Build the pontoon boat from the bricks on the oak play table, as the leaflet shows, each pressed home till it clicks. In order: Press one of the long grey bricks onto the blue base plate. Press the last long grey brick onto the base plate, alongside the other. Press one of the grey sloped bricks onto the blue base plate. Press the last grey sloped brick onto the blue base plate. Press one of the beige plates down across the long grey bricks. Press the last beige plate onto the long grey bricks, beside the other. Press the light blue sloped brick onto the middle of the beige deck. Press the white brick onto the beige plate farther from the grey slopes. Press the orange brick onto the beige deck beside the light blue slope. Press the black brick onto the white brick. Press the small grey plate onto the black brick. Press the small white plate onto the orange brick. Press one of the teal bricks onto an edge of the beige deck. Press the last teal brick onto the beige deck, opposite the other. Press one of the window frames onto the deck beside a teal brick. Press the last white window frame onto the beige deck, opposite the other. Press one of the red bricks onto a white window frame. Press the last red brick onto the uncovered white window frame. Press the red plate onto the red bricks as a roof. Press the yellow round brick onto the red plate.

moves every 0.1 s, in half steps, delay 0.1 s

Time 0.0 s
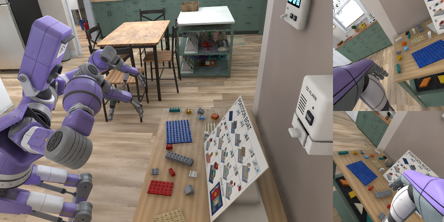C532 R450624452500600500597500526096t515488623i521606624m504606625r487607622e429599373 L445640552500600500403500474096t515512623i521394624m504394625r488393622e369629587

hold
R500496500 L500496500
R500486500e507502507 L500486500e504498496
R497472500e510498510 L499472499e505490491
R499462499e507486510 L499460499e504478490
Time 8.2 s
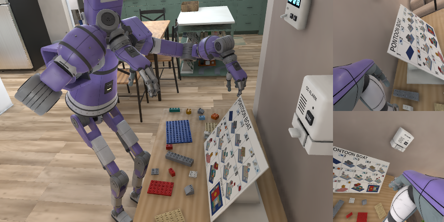C532 R476583429500600500579500439096t515488623i521606624m504606625r487607622e405571401 L572635500501600508452493588022t515480624i516430624m506456573r490460565e523607577

L532582483507526498500t500504501i500492501m500500502r500500501
L526582478507528495500m500500501
L522580474505528494500
L519582468505530494500
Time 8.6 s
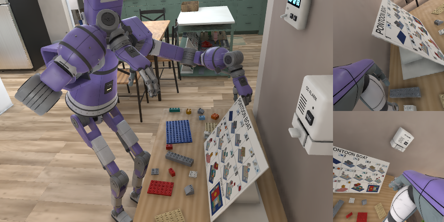C532 R476583429500600500579500439096t515488623i521606624m504606625r487607622e405571401 L578652496504599512471489595029t515484625i516422625m506456574r490460566e523612568

L516580468507528493500
L513572471505526491500
L510566474504522493500
L508552483501516496500
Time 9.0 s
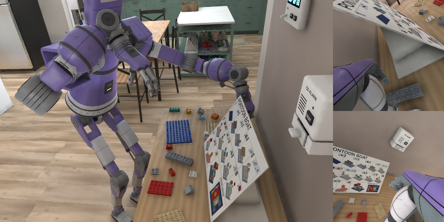C532 R476583429500600500579500439096t515488623i521606624m504606625r487607622e405571401 L582669489512598515490486599030t515484625i516422625m506456574r490460566e523616557

L504536490
L501518499
L500506500501500499500
hold
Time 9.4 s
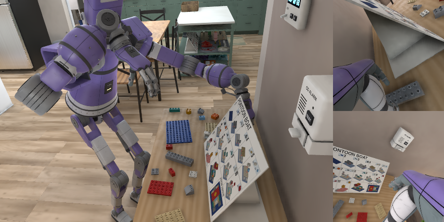C532 R476583429500600500579500439096t515488623i521606624m504606625r487607622e405571401 L582673489513598515492486599030t515484625i516422625m506456574r490460566e522617554

hold
L500512500
L500526500
L500536500
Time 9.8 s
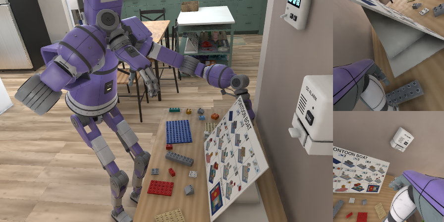C532 R476583429500600500579500439096t515488623i521606624m504606625r487607622e405571401 L582676489513598515492486599030t515484625i516422625m506456574r490460566e522618553

L500538500
L497534500
L500526500
L500514500
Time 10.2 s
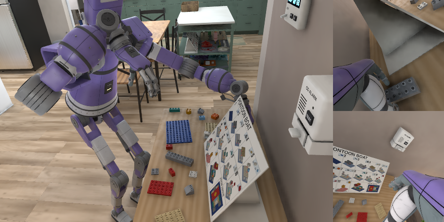C532 R476583429500600500579500439096t515488623i521606624m504606625r487607622e405571401 L582683489513598515492486599030t515484625i516422625m506456574r490460566e521620551

hold
L500500500
Lt500496500i500503500
Lt500493500i500505500
hold
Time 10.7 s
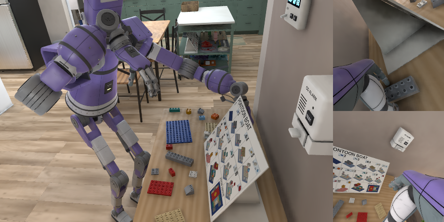C532 R476583429500600500579500439096t515488623i521606624m504606625r487607622e405571401 L582683489513598515492486599027t515482625i516424625m506456574r490460566e520620551

Lt500495500i500505500
Lt500495500i500504500
Li500504500
Lt499495500i499505500
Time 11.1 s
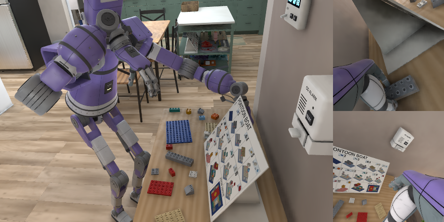C532 R476583429500600500579500439096t515488623i521606624m504606625r487607622e405571401 L582683489513598515492486599018t515475625i516429625m506456574r490460566e520620551

Lt500497499i500503499
Lt501492498i501507498m500500498r500500498
Lt502488496i502512497m500500497r500500497
Lt501488497i501512497m500500497r500500497
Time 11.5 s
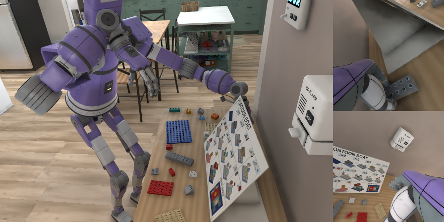C532 R476583429500600500579500439096t515488623i521606624m504606625r487607622e405571401 L582683489513598515492486599015t516473624i516430625m506456572r490460565e520620551

Li501513497m500500497r500500497
Lm500500497r500500497
Lm500500497r500500497
Lm500500497r500499497
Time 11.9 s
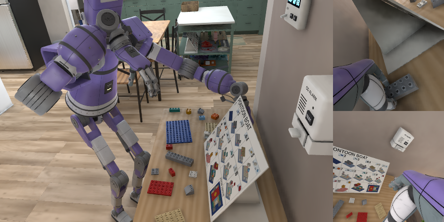C532 R476583429500600500579500439096t515488623i521606624m504606625r487607622e405571401 L582683489513598515492486599015t516473624i515430625m506456569r490460561e520620551

L500496500
L500480500m500500497r500499497
L499462501
L495442512499502499500m500500497r500499498
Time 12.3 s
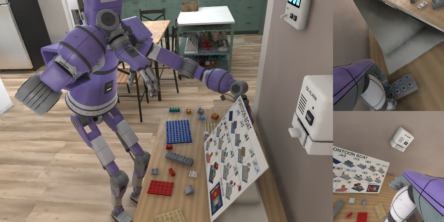C532 R476583429500600500579500439096t515488623i521606624m504606625r487607622e405571401 L582679489513598515492486599015t516473624i515430625m506456565r490458557e521619553

L488428525500504497500
L483418536501506496500e508474570
L479414543501508496500t500488497m500499499r500499499
L476408546500510494500
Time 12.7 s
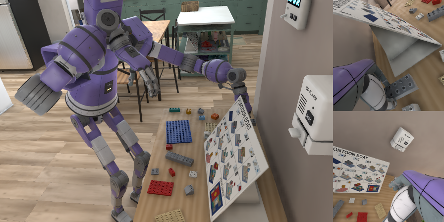C532 R476583429500600500579500439096t515488623i521606624m504606625r487607622e405571401 L579662496518597514495486599015t516473624i515430625m506456563r490457556e523614566

L475406548500510494500
L476404549500508494500
L475404551500508494500
L476408549501510496500
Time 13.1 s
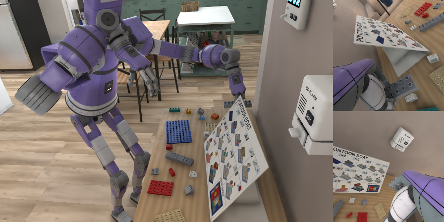C532 R476583429500600500579500439096t515488623i521606624m504606625r487607622e405571401 L573640507525596513502487599015t515473624i515430625m506455563r490457555e522607580

L476406549500510494500
L475404551500510494500
L472408553498510496500
L470410556498512496500
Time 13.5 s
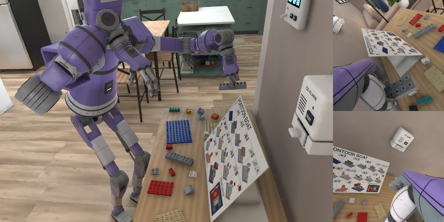C532 R476583429500600500579500439096t515488623i521606624m504606625r487607622e405571401 L568620518530595510509487599015t515473624i515430625m506455563r490457555e520598591

L466412561500514494500
L462418565500514494500
L459428568498516496500
L457442567500518497500
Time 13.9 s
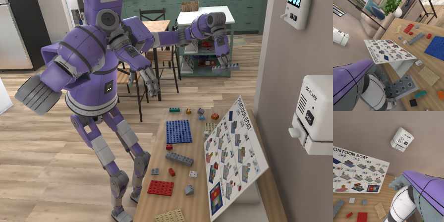C532 R476583429500600500579500439096t515488623i521606624m504606625r487607622e405571401 L561605530535594506517487598015t515473624i515430625m506455563r490457555e514588604

L457452564500518497500
L461466554499516499500
L462474550499516499500e427408552
L457482553499516499500e427424541
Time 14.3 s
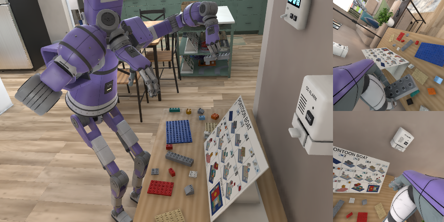C532 R476583429500600500579500439096t515488623i521606624m504606625r487607622e405571401 L553597541537593502529486595015t515473624i515430625m506455563r490457555e501569617

L453488560497518500500e418436539
L449496564497520500500e416452534
L446504564500522500500
L442514566500524500500
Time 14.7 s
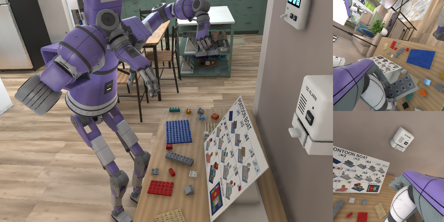C532 R476583429500600500579500439096t515488623i521606624m504606625r487607622e405571401 L542596554538592495542487590015t515473624i515430625m506455563r490457555e483559624

L440522565500526503500
L436532563500528503500
L436542561501528501500
L433554552503530503500
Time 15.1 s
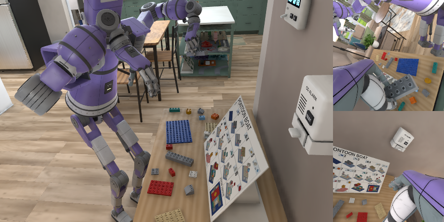C532 R476583429500600500579500439096t515488623i521606624m504606625r487607622e405571401 L529603567537592488559487580015t515473624i515430625m506455563r490457555e467559629

L431564537504534504500
L437572512506536505500
L444580489506536505500t500489497
L459584465506532505500
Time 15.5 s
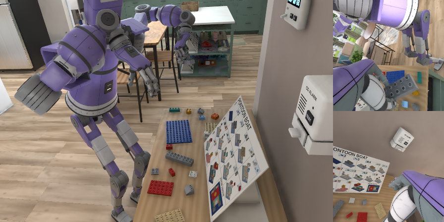C532 R475583429500600500579500439096t515488623i521606624m504606625r487607622e405571401 L514621570529594481579487560015t515473624i515430625m506455563r490457555e462561631

L470580445506526505500
L480576430506522505500
L488570421506520505500
L495566417507518504500
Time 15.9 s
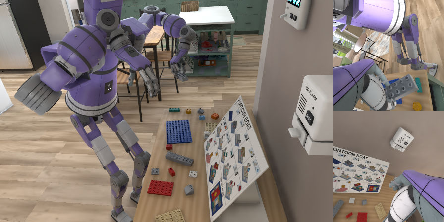C532 R476583429500600500579500439096t515488623i521606624m504606625r487607622e405571401 L510637554522596481589488545015t515473624i515431625m506455563r490457555e478565628

L498564414506516503500
L501560414506514503500
L504556414504512501500
L504558414504512501500
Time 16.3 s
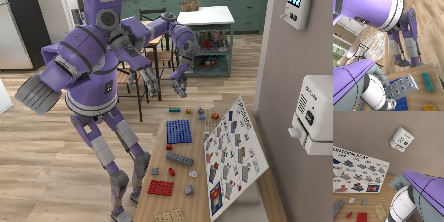C532 R476583429500600500579500439096t515488623i521606624m504606625r487607622e405571401 L510648538519597483592488536015t515473624i515431625m506455563r490457555e501577617

L504558414506512503500
L502560412506512503500
L504560411506514500500
L504562411506514500500
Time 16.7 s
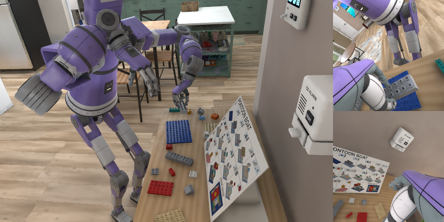C532 R476583429500600500579500439096t515488623i521606624m504606625r487607622e405571401 L510661520516598486596488527015t515473624i515431625m506455563r490457555e517593599

L502562412504512501500e543558401
L501560425504510501500
L502552442503508500500
L502542469501504499500
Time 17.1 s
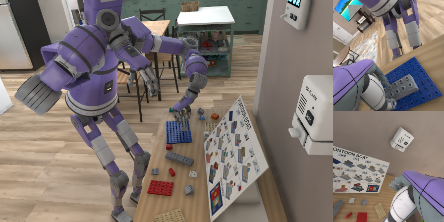C532 R476583429500600500579500439096t515488623i521606624m504606625r487607622e405571401 L510674504513598489598489519015t515473624i515431625m506455563r490457555e523604580

L501534490
L500520500
hold
hold
